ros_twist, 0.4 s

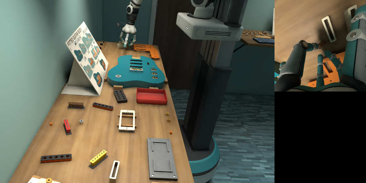R 451 -344 49, 10 -1 -99, -99 -7 -10, 28, tips 0 -22 147, 112 -36 130, 13 18 147, -13 18 147, -113 -36 129. Base. Camera 602 1373 600, -13 -86 -49, -99 11 7

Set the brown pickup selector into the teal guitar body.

twist: {linear: {x: 0.008, y: -0.004, z: -0.061}, angular: {x: 0.00, y: 0.00, z: 0.00}}
gripper: {position: 0.028}
thumb: {thumb_x: 0.000, thumb_y: 0.000, thumb_z: 0.000}
index: {index_x: 0.000, index_y: 0.000, index_z: 0.000}
middle: {middle_x: 0.000, middle_y: 0.000, middle_z: 0.000}
ring: {ring_x: 0.000, ring_y: 0.000, ring_z: 0.000}
little: {little_x: 0.000, little_y: 0.000, little_z: 0.000}
cmd_vel: {linear: {x: 0.000, y: 0.000}, angular: {z: 0.000}}
